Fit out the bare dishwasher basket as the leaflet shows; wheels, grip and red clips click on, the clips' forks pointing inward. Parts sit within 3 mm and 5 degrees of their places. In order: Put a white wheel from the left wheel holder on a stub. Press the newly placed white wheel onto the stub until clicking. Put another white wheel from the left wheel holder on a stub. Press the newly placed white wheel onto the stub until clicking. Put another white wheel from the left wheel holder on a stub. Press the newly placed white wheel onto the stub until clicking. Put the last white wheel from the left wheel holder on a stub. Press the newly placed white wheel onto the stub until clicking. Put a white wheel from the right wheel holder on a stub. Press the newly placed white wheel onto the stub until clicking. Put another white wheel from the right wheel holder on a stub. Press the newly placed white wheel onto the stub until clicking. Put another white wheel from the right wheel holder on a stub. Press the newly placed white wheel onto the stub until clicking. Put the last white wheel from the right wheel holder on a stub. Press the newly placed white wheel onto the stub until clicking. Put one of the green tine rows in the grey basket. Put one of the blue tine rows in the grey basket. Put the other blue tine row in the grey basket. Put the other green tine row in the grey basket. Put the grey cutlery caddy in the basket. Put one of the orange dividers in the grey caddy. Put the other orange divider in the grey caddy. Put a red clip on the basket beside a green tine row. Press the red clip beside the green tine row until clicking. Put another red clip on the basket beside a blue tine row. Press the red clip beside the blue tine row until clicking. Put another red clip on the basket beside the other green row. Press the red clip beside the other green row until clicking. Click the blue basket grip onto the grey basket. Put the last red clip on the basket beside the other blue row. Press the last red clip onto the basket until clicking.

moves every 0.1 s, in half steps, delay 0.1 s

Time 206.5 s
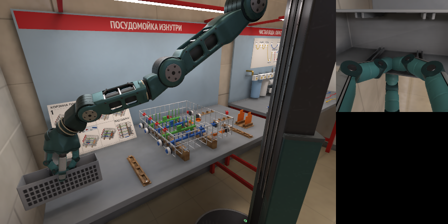C520 R419584362480597488598520498000t500494650i506503649m491505651e509509388

B456501473
B469501479
R490508500 B485500489
B489500489
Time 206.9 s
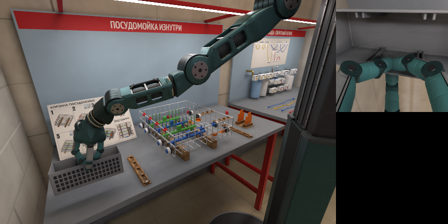C520 R433581368478597490597522492000t500494650i506503649m491505651e522509389

B478501477
R499498504 B462502458
B449503445
R526480496 B444503440
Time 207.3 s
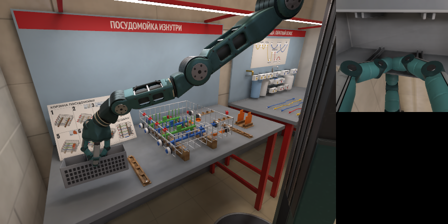C520 R439584383478597491596520481000t500494650i506503649m491505651e533510393

R521488495 B444503442
B451503448
B463502461
B480501479
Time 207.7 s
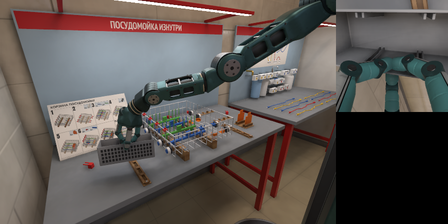C520 R461581398476597496592522467000t500494650i506503649m491505651e552509396

R488508502
R496502500
hold
hold
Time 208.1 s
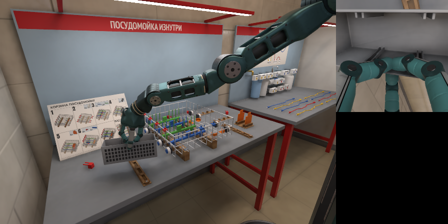C520 R460583400477597495592521466000t500494650i506503649m491505651e553509395

hold
hold
hold
hold
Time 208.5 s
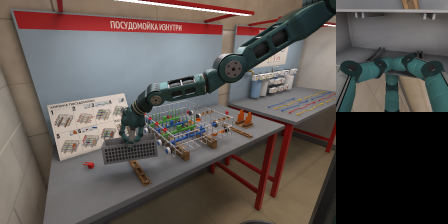C520 R461583399476597496592521466000t500494650i506503649m491505651e553509395

hold
hold
R507466505502512499500
R514432513503522496500
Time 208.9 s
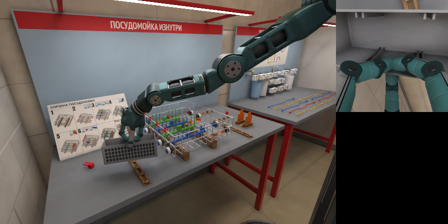C520 R461581400477597496591520463000t500494650i506503649m491505651e554511395

R525410520503530494500
R536404528503534494500
R548406537503536494500
R561420548504536495500
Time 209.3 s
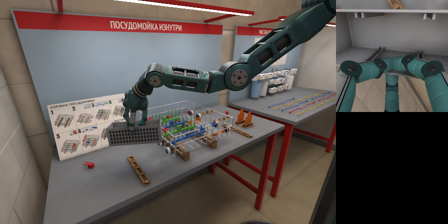C520 R468562406480598503581518444000t500494650i506503649m491505651e559517394

R572440560504534495500
R579460568503532498500
R581476576503528498500
R583486580503526498500
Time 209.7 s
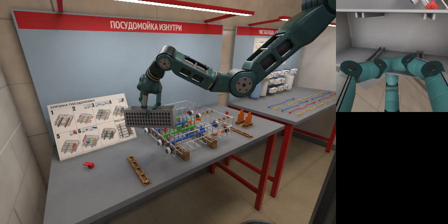C520 R483552419482598509566519427000t500494650i506503649m491505651e566525398

R583492580503526498500
R585496579505526497500
R584498577505524497500
R584500577503524498500
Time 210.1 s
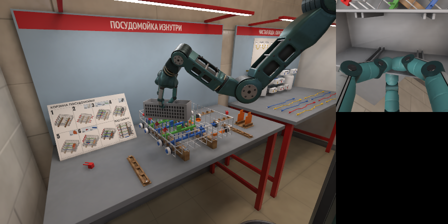C520 R501551436485598515552521417000t500494650i506503649m491505651e575531403

R583502575503524498500
R586504576504526500500
R585506574504524500500
R585508574503524498500
